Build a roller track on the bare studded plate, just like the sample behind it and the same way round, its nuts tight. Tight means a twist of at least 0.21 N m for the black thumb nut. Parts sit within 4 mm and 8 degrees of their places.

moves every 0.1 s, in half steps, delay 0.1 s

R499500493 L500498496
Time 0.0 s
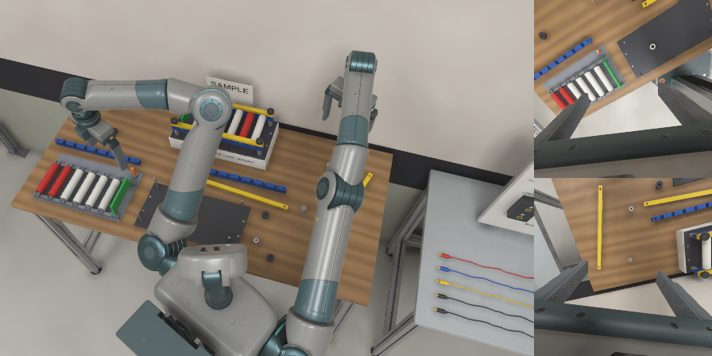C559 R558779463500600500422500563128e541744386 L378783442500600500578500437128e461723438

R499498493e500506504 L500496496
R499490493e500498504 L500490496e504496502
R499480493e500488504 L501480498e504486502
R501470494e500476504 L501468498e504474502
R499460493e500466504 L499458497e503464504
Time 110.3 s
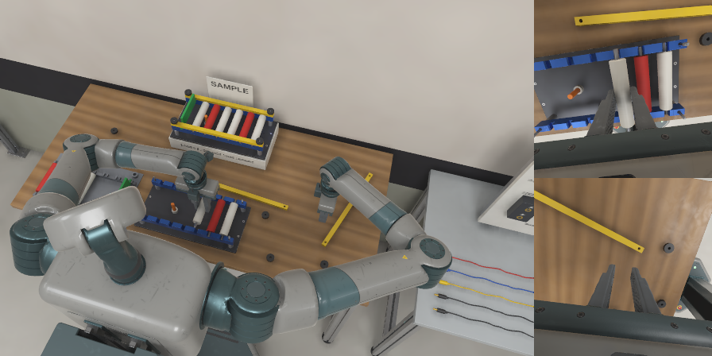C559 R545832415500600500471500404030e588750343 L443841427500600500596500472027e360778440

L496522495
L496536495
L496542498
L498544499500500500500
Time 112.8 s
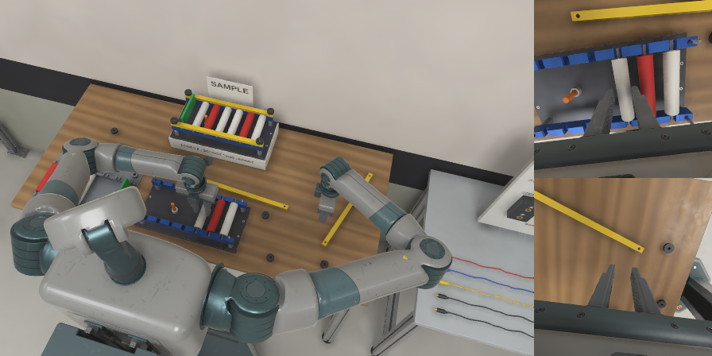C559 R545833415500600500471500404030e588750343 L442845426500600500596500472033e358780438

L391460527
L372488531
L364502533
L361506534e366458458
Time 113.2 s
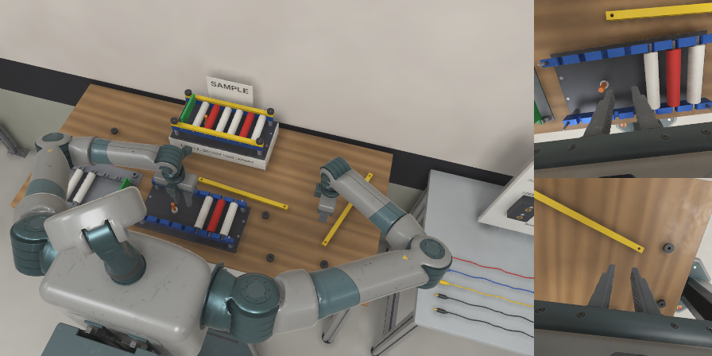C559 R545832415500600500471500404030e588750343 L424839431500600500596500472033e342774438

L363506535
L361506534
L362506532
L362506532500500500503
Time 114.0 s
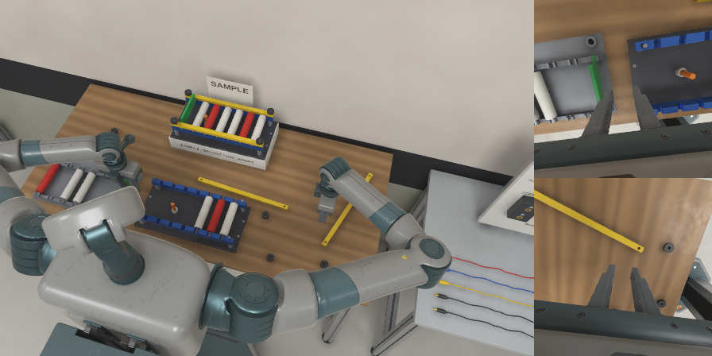C559 R544832415500600500471500404030e588750343 L377841444501600500596499472036e300758419

L364506533
L364506533
L364504533
L365506534
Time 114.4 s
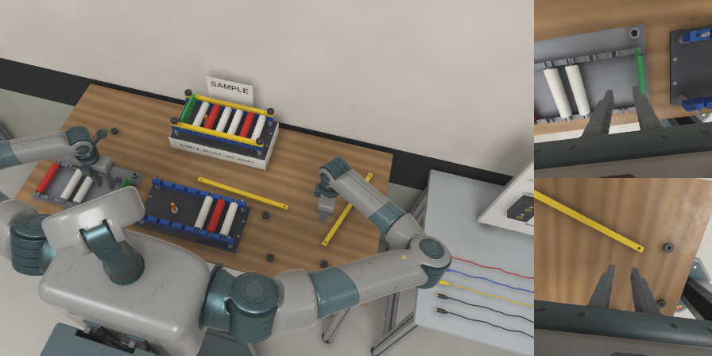C559 R544832415500600500471500404030e587750343 L354842451501600500596499472036e287750407

L371510532
L394522526
L430534518e495494493
L462538508
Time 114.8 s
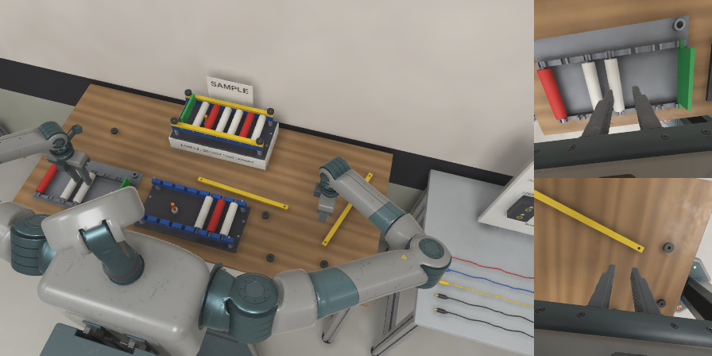C559 R544832415500600500471500404030e587750343 L333845456501600500596499472036e281744399

hold
hold
L501500498
hold
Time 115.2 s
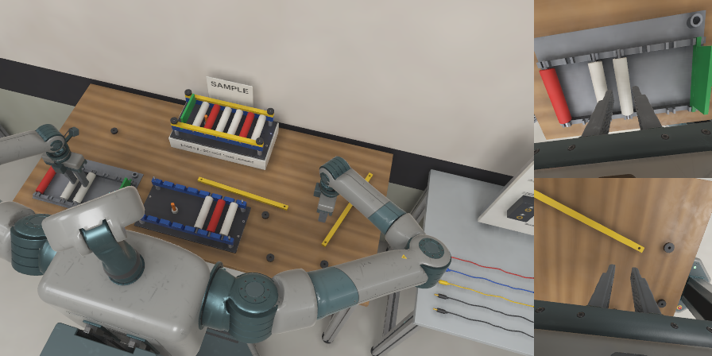C559 R544832415500600500471500404030e587750343 L330849457500600500596499472036e281744399

hold
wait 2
L504498497
hold
hold
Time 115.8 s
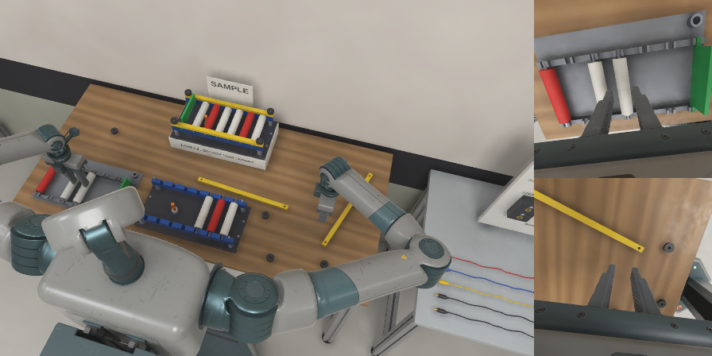C559 R544832415500600500471500404030e587750343 L331850457500600500596500472036e281744399

hold
L501518498
L501540498
L501556498
L501554498
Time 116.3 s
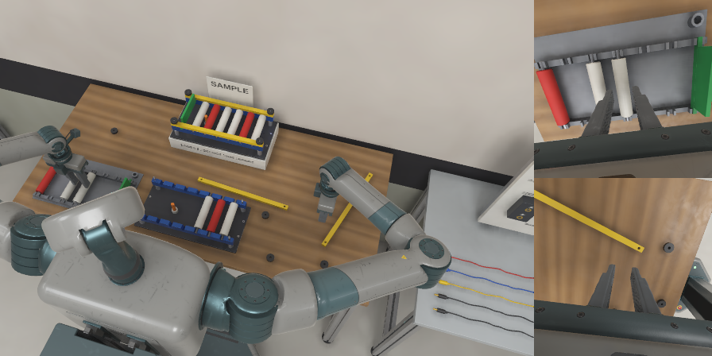C559 R544832415500600500471500404030e587750343 L331852457500600500596500472036e281745400

L501538498
hold
hold
hold
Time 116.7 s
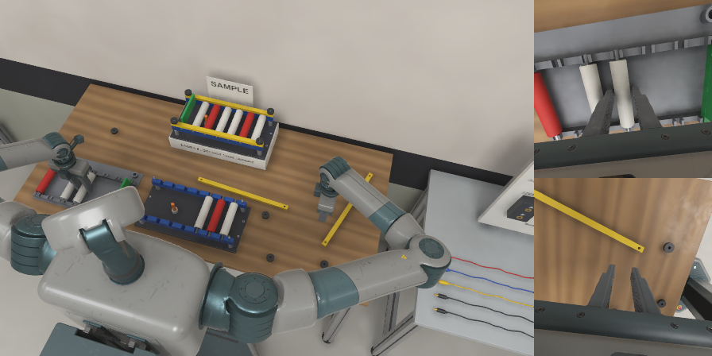C559 R544832415500600500471500404030e587750343 L331860457500600500596500472036e283749401

hold
L500498500499500502464
hold
hold
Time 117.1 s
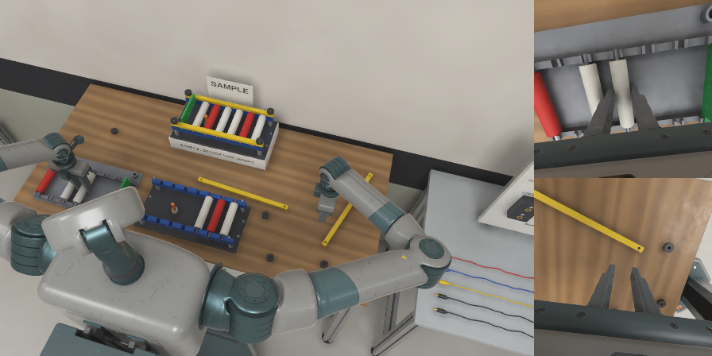C559 R544832415500600500471500404030e587750343 L331860457500600500596500472027e283749401

L499498497
L499486497
L500464496
L508432497
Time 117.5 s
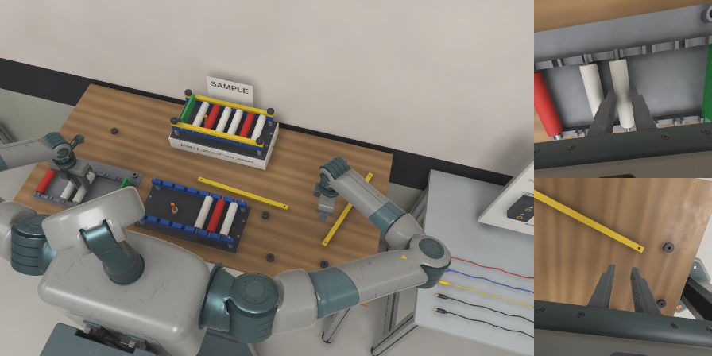C559 R544832415500600500471500404030e587750343 L331859457500600500596500471027e283749401

L517404493
L542400488
L575416478
L605444471
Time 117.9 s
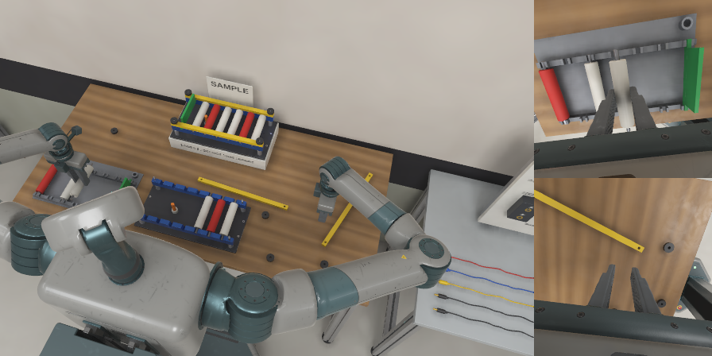C559 R544832415500600500471500404030e587750343 L335845456500600500596500472027e281744399

L620468468500502500500e533524546
L627482467e543534556
L629490463e551536562
L629490463
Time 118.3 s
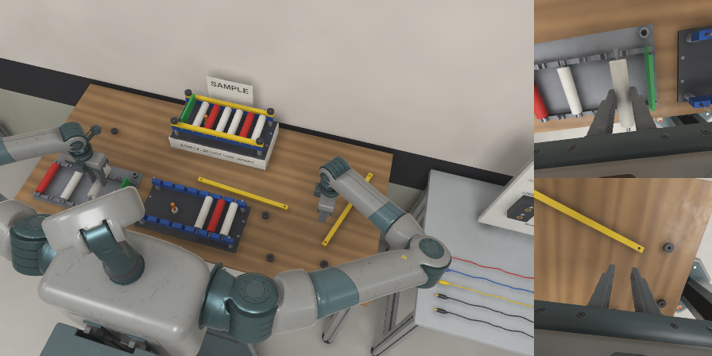C559 R544832415500600500471500404030e587750343 L355839451499600500596501471027e285747405

L629490463
L629490463
L631490464
L631490464
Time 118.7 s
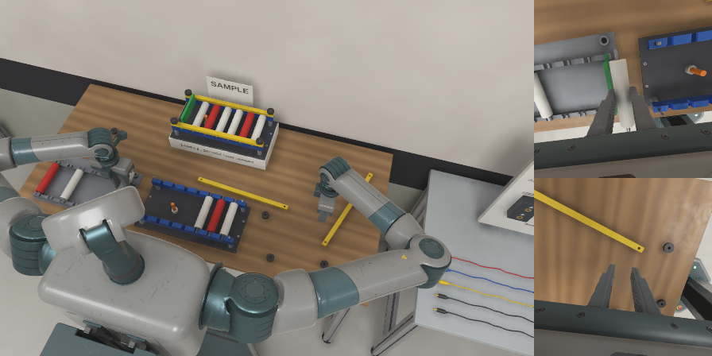C559 R544832415500600500471500404030e587750343 L377838445499600500596501471027e296754416

L628490465e601546570
L628490465e606542568
L628490465e613538565
L629490463e620540560
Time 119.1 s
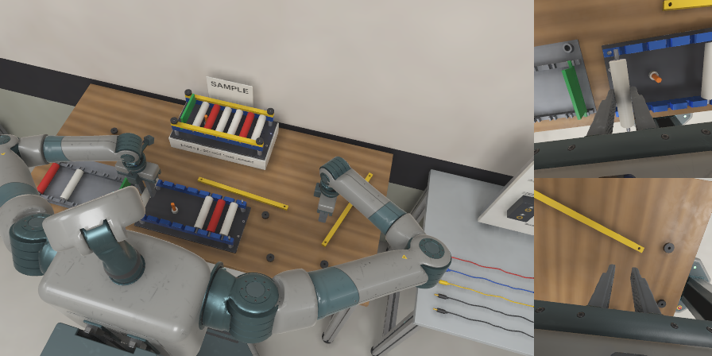C559 R545832415500600500471500404030e587750343 L399837439499600500596501471027e313763428

L629490463e625538553
L627494464e627536545
L621500466e626534536
L598512472e603532522
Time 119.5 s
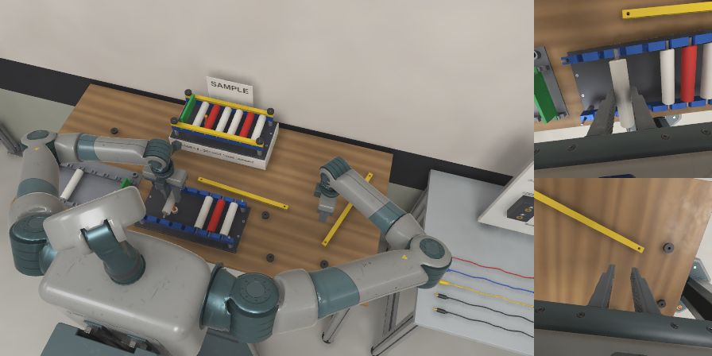C559 R545832415500600500471500404030e588750343 L421836433499600500596501471027e334769437

L565528479501500498500e568530508
L531532489
L509522496
hold
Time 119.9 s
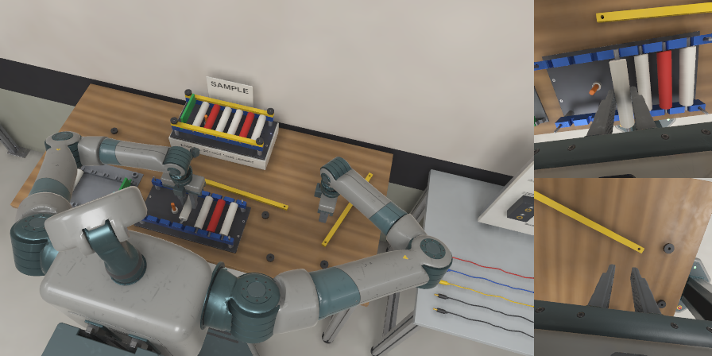C559 R545833415500600500471500404030e588750343 L432840430499600500596501471027e348774439

L498500499
hold
hold
hold
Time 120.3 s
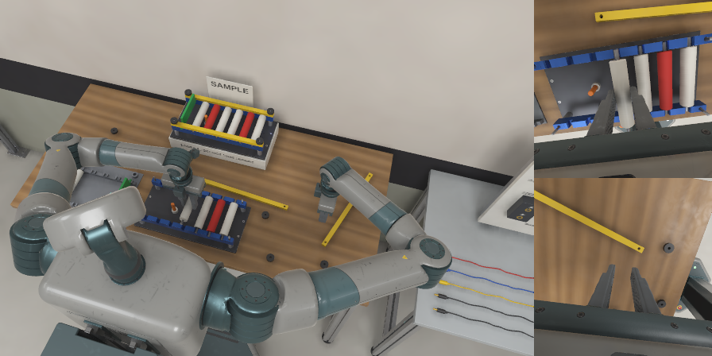C559 R545832415500600500471500404030e588750343 L432841430500600500596500471027e348775439

hold
L495498497
hold
hold
hold
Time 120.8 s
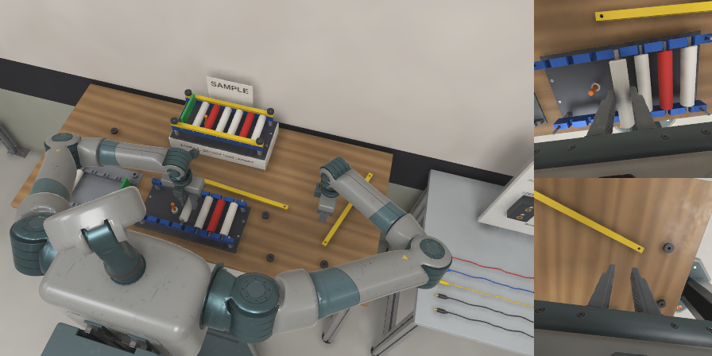C559 R545832415500600500471500404030e588750343 L432841429500600500596500471027e348775439

L498508499
L498520499
L498534499
L498542499
L498544499
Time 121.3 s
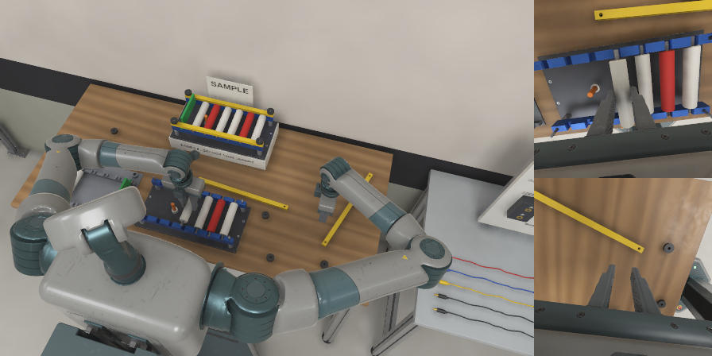C559 R545832415500600500471500404030e588750343 L432844430500600500596500471027e348777438

L498540499
L498526499
hold
hold
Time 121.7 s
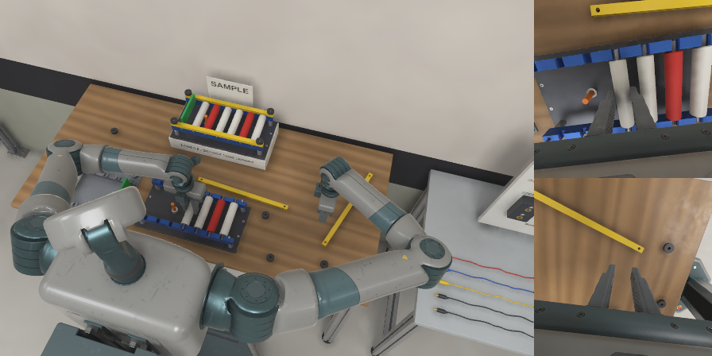C559 R545832415500600500471500404030e588750343 L432851430500600500596500471027e347780436

hold
L498500499500500500510
L498500499500500500506
hold
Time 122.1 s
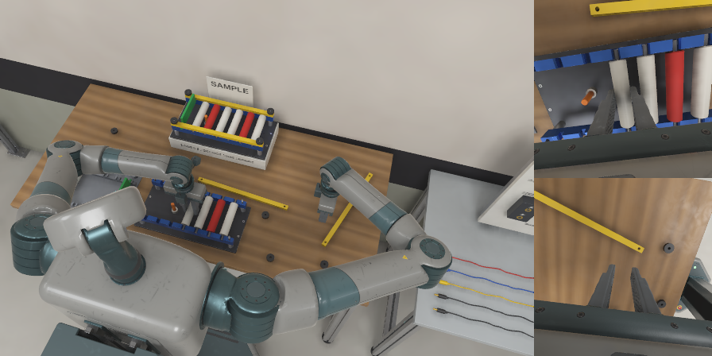C559 R545832415500600500471500404030e588750343 L432852430500600500596500471037e347780436

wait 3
L499494497
L499478497
L498460499
L498448499
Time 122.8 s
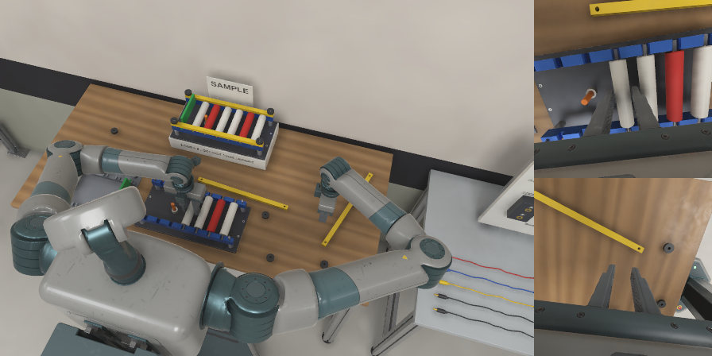C559 R545832415500600500471500404030e588750343 L432851430500600500596500471033e348780436

L498450499
L498464499
hold
hold
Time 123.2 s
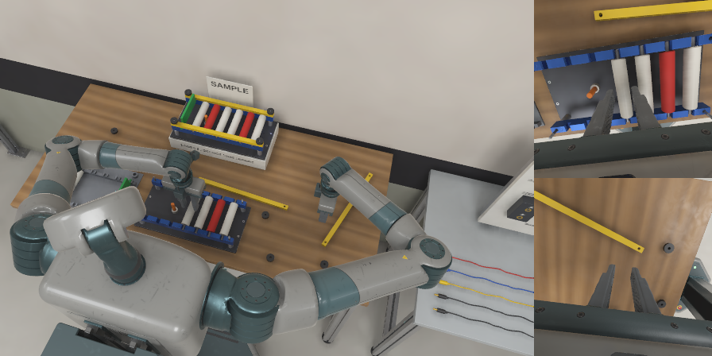C559 R545832415500600500471500404030e588750343 L432843430500600500596500471033e348777438

hold
hold
B499504500
B498508500
B498508500
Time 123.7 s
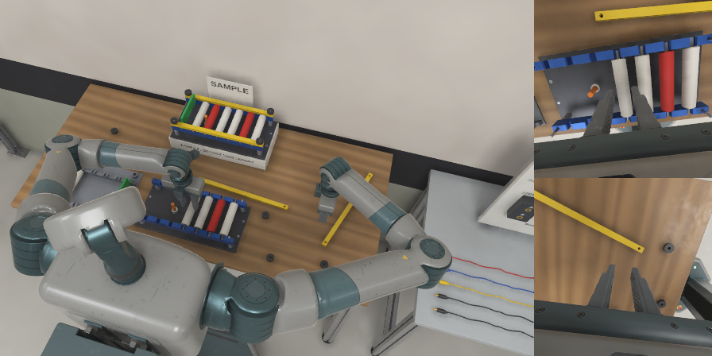C559 R545833415500600500471500404030e587750343 L432842430500600500596500471033e347776438

hold
hold
hold
hold
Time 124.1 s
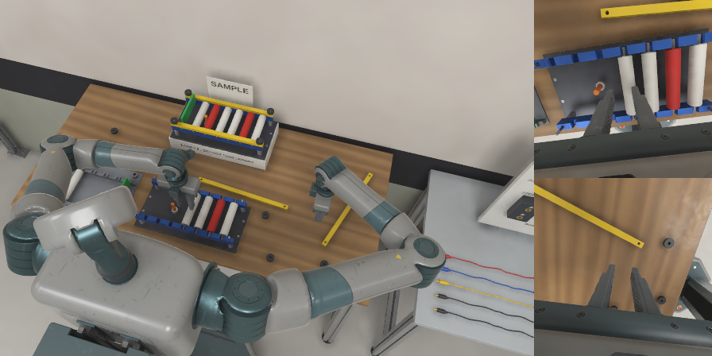C559 R541832415500600500471500404030e585750343 L429842430500600500596500471033e345776438

L499498497
hold
hold
hold
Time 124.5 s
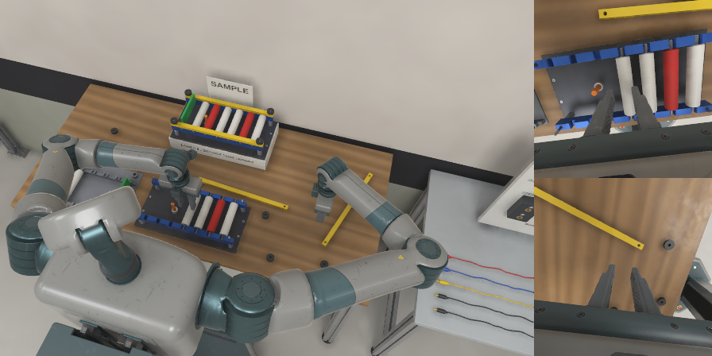C559 R542832415500600500471500404030e585750343 L430842430500600500596500471033e345776438

hold
L496498500
L473498504
L445498510
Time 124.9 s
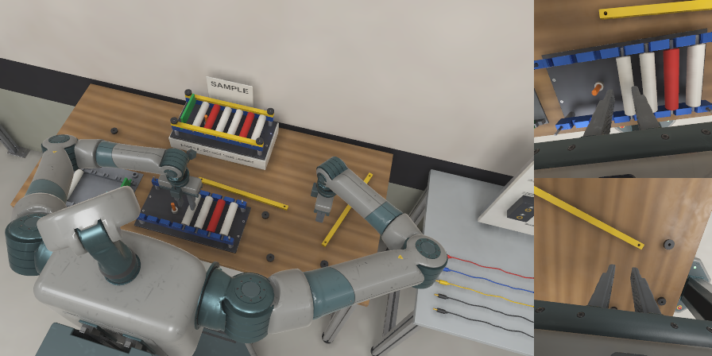C559 R542832415500600500471500404030e585750343 L430842430500600500596500471033e345776438

L410500517
L387500523
L369500527
L363500530
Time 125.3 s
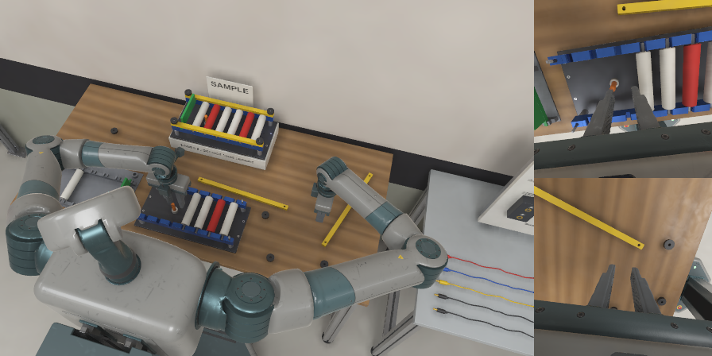C559 R542832415500600500471500404030e585750343 L417842433500600500596500471033e332774435

L361500530e375448447
L361500530e381444443
L361500530e388442438
L361500530e397444433
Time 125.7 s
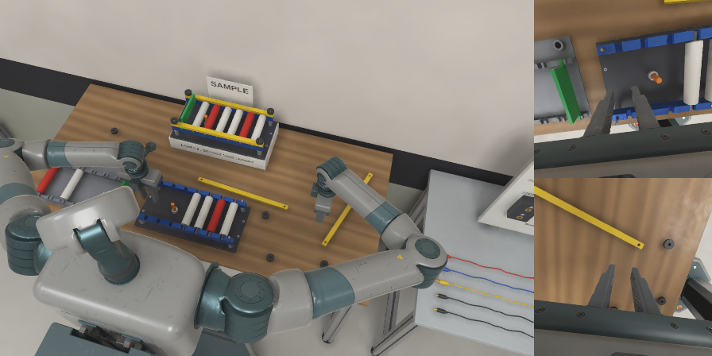C559 R542832415500600500471500404030e585750343 L394843438500600500596500471033e310766427

L361500530e405444431
L361500530500500500503e414442431
L361498530
L361498530
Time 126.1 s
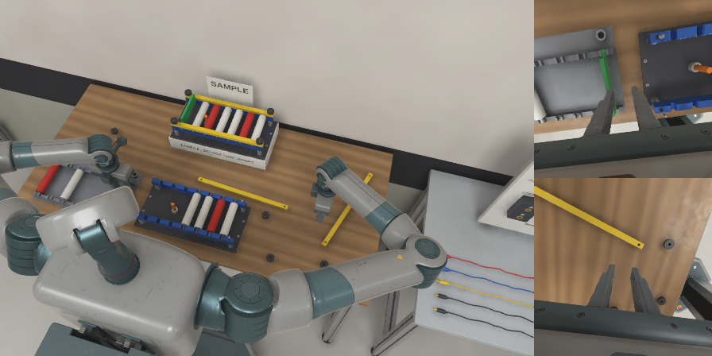C559 R542832415500600500471500404030e585750343 L370843444500600500596500471036e293756415

L361498530
L361500530
L364498529
L364498529
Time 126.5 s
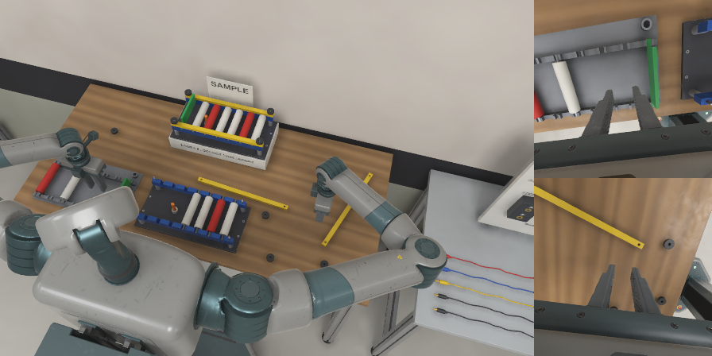C559 R542832415500600500471500404030e585750343 L347843450500600500596500471036e281746403

L364498529
L361500530
L361500530
L363500530
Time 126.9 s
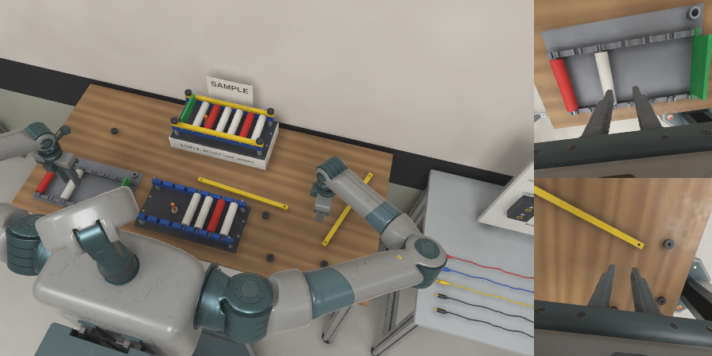C559 R542832415500600500471500404030e585750343 L323843455501600499596499471036e275740394

L366502528
L376510526
L408524518
L445536510
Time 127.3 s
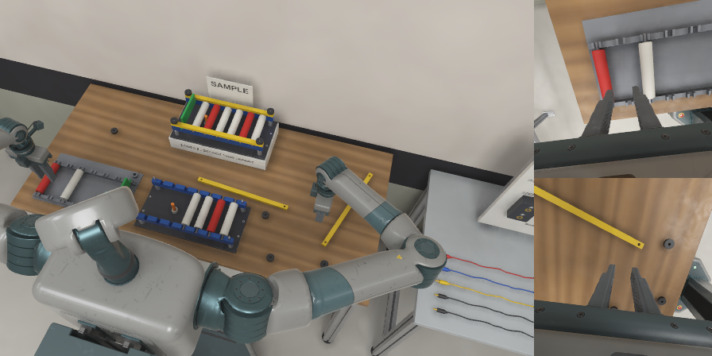C559 R542832415500600500471500404030e585750343 L300844461501600500596499471036e273737390

L477532501
hold
hold
hold
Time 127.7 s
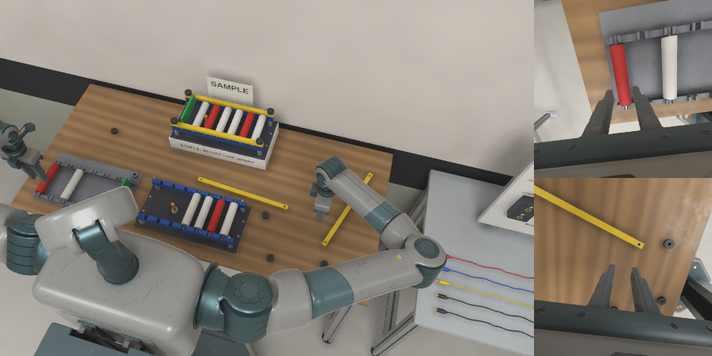C559 R542832415500600500471500404030e585750343 L293850462501600500596499471036e274739391

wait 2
L503496499
hold
L504496497
hold
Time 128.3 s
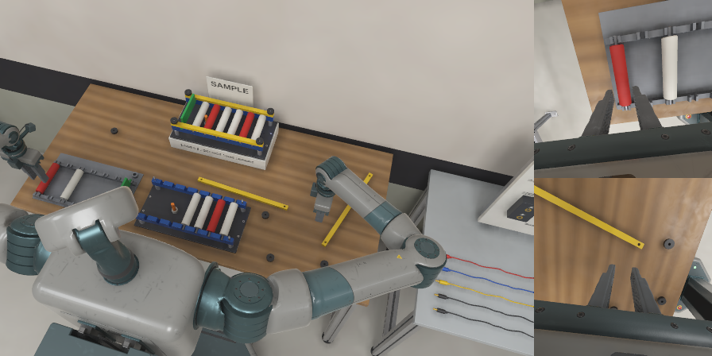C559 R542832415500600500471500404030e585750343 L293850462500600500596500471036e274739391

hold
hold
L501520498
L501540498
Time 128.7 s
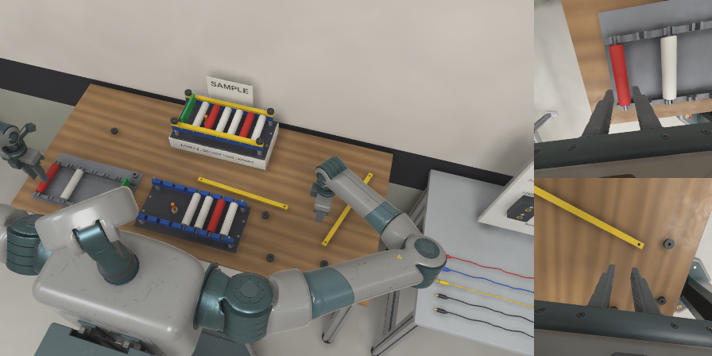C559 R542832415500600500471500404030e585750343 L293850462500600500596500471036e274739391

L501556498
L498554499
L501536498
L499518497
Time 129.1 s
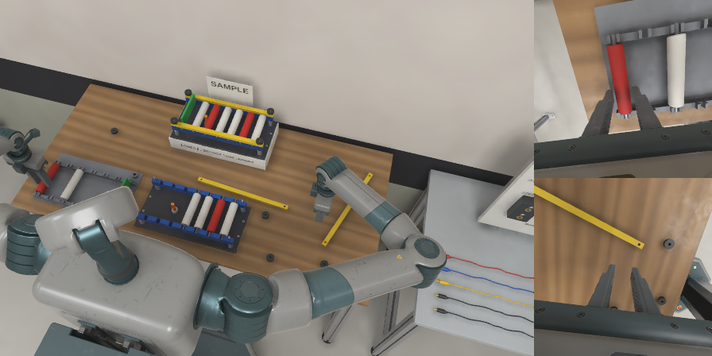C559 R542832415500600500471500404030e585750343 L293859462500600500596500471036e275743394

hold
hold
hold
L501498498502500501464
hold
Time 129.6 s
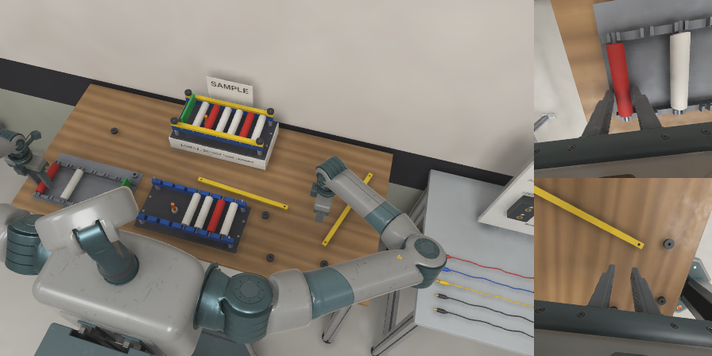C559 R542832415500600500471500404030e585750343 L293860462500600500596500471036e276744394

hold
L502496496
L502492496
L501474498
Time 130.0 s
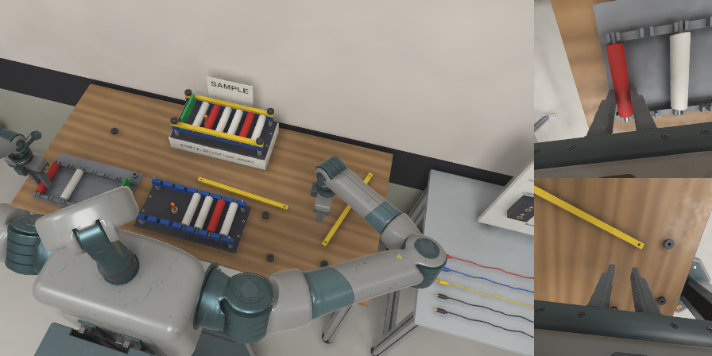C559 R542832415500600500471500404030e585750343 L293860462500600500596500471027e276744394

L504450497
L521422495
L543410486
L579426478
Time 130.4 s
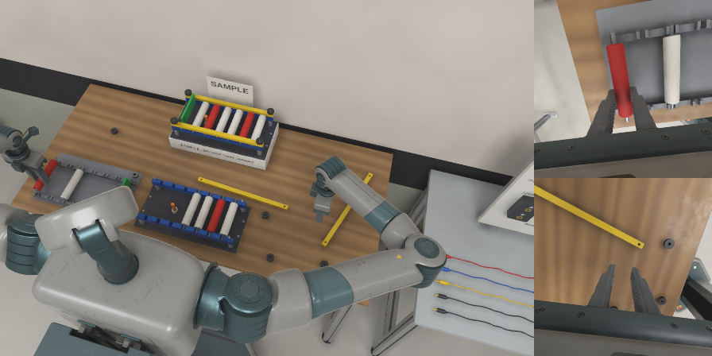C559 R542832415500600500471500404030e585750343 L295852462500600501596500471027e274740392

L605452471498500499500
L623476467
L628486465e513512527
L631488464
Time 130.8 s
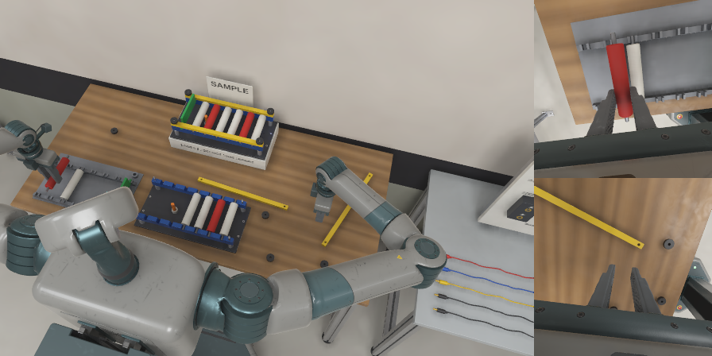C559 R542832415500600500471500404030e585750343 L312844457499600500596501471027e273738391

L631486464
L629484463
L629486463
L631486464
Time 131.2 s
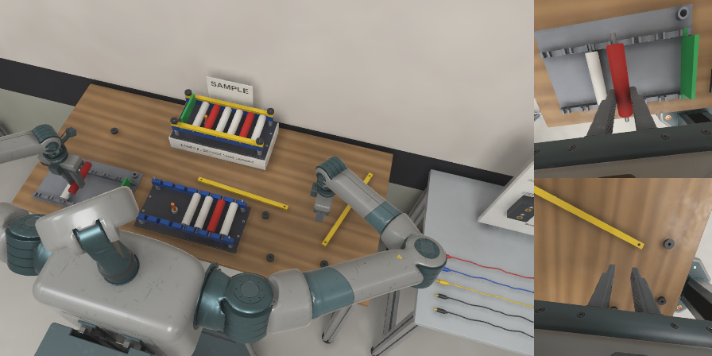C559 R542832415500600500471500404030e585750343 L334842451500600500596501471027e276741396

L631486464
L631486464
L629486463
L629488463e566546572
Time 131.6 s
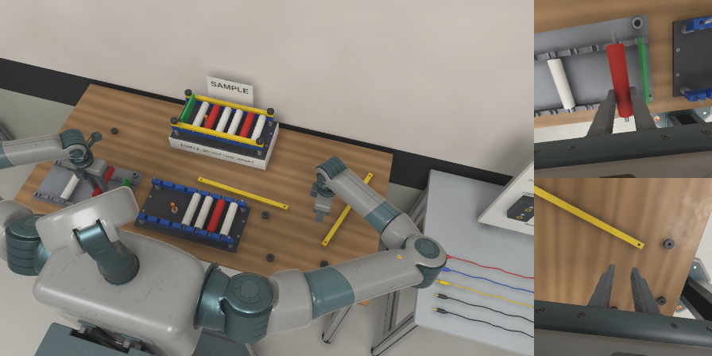C559 R542832415500600500471500404030e585750343 L356840445500600500596500471027e283748405

L628488465
L629486463
L629486463
L629486463
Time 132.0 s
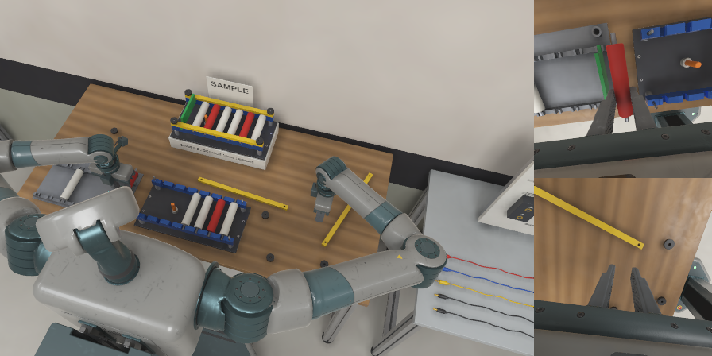C559 R542832415500600500471500404030e585750343 L378838439500600500596500471027e295756417

L628486465
L628486465e620544569
L628488465e624540564
L624494465e626538556
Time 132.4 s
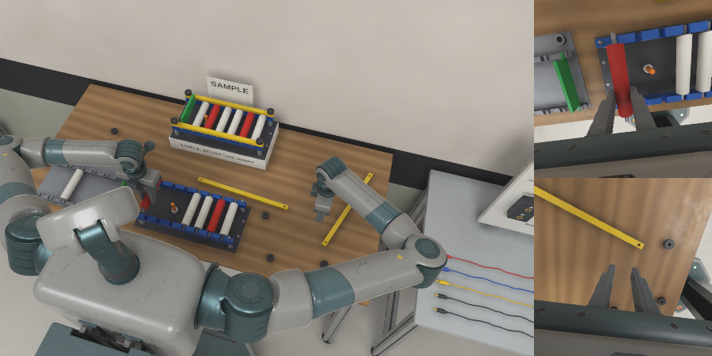C559 R542832415500600500471500404030e585750343 L400836433500600500596500471027e313765429

L614502467
L583518475
L548530485
L517528493
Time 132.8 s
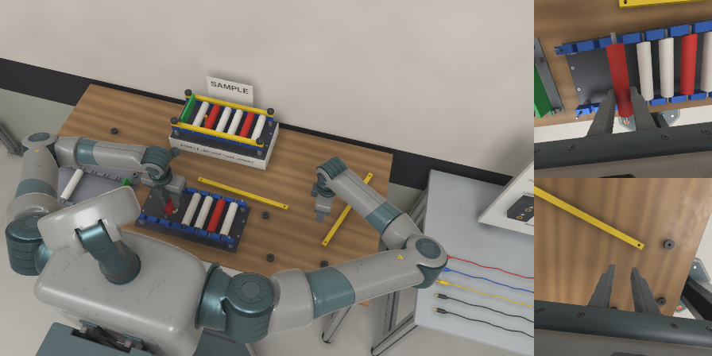C559 R542833415500600500471500404030e585750343 L419838428499600500596501471027e333772437

hold
hold
hold
hold
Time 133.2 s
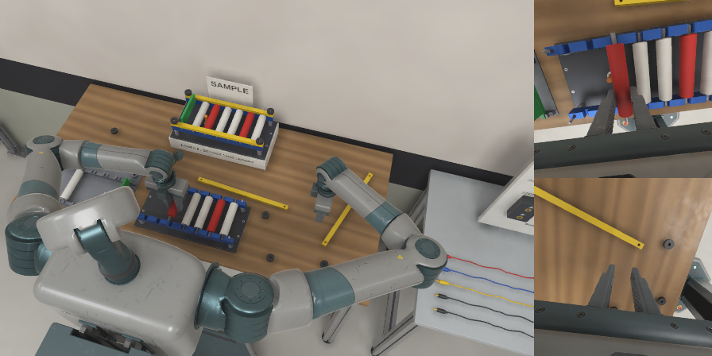C559 R542832415500600500471500404030e585750343 L420841427500600500596500471027e335774436

hold
hold
L496500498
hold
L496500498
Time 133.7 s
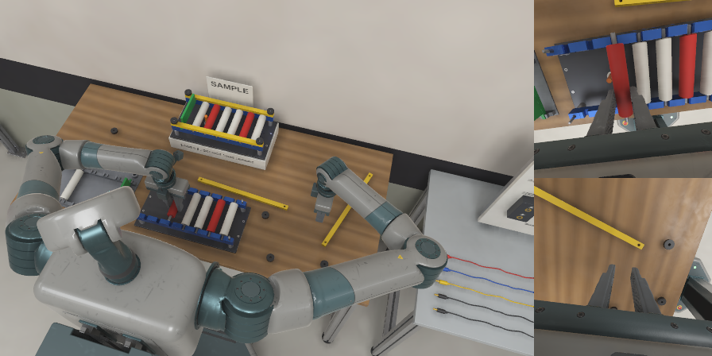C559 R542832415500600500471500404030e585750343 L420841427500600500596500471027e335774436

hold
hold
L496508498
L496520498
L496534498
